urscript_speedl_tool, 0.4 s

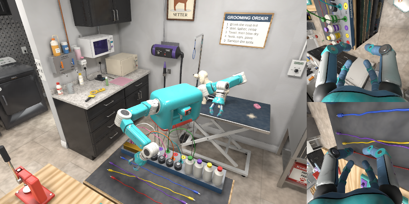R -126 889 806, -50 82 28, 12 39 -91, 32, tips 0 -22 123, 23 0 123, 0 23 123, -22 0 123. L 440 713 1095, -26 85 -47, -33 38 86, 44, tips 0 29 123, 29 0 123, 0 -29 123, -29 0 123. Base. Camera 1923, 0 48 88, 100 1 0

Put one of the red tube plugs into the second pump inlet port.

speedl(in_tool([0.000, -0.002, 0.001, 0.00, 0.00, 0.00]), a=5) # right
rq_move(189) # right
set_thumb([0.000, 0.000, 0.000]) # right
set_index([0.000, 0.000, 0.000]) # right
set_middle([0.000, 0.000, 0.000]) # right
set_ring([0.000, 0.000, 0.000]) # right
speedl(in_tool([0.002, 0.001, 0.000, 0.01, 0.00, 0.00]), a=5) # left
rq_move(166) # left
set_thumb([0.000, 0.000, 0.000]) # left
set_index([0.000, 0.000, 0.000]) # left
set_middle([0.000, 0.000, 0.000]) # left
set_ring([0.000, 0.000, 0.000]) # left
set_base([0.001, 0.002, -0.039])
